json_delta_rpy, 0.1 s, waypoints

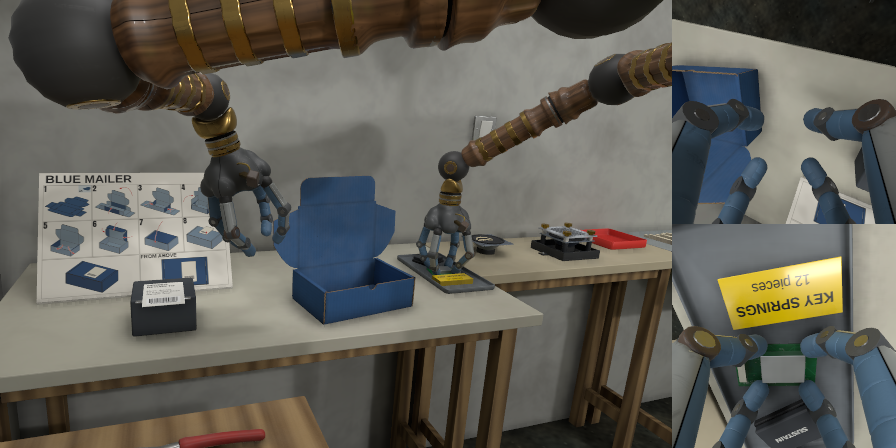R 785 -291 24, 1 0 -100, 92 40 1, 55, tips 0 -37 179, 36 0 178, 0 37 179, -37 0 178. L 682 304 192, 0 -35 -94, -70 67 -24, 61, tips 0 41 179, 41 0 179, 0 -40 179, -41 0 179. Base. Camera -192 643 457, 84 -49 -24, -50 -87 5

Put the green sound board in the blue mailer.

{"right": {"position": {"x": 0.1, "y": -0.1, "z": -0.6}, "rotation": {"roll": -0.2, "pitch": 0.3, "yaw": 0.9}, "grip": 0.26, "thumb": {"thumb_x": 0.0, "thumb_y": 1.1, "thumb_z": -0.2}, "index": {"index_x": -2.0, "index_y": -0.2, "index_z": 0.4}, "middle": {"middle_x": 0.0, "middle_y": -2.2, "middle_z": 0.4}, "ring": {"ring_x": 1.1, "ring_y": -0.1, "ring_z": 0.0}}, "left": {"position": {"x": 0.5, "y": -0.6, "z": -0.5}, "rotation": {"roll": 0.5, "pitch": -0.1, "yaw": -0.1}, "thumb": {"thumb_x": 0.0, "thumb_y": 0.5, "thumb_z": 0.6}, "index": {"index_x": 0.8, "index_y": -0.9, "index_z": 0.6}, "middle": {"middle_x": 0.0, "middle_y": 0.1, "middle_z": -0.2}, "ring": {"ring_x": -1.6, "ring_y": -0.1, "ring_z": 0.1}}, "base": {"forward": 0.1, "left": -0.4, "turn_left": 0.0}}
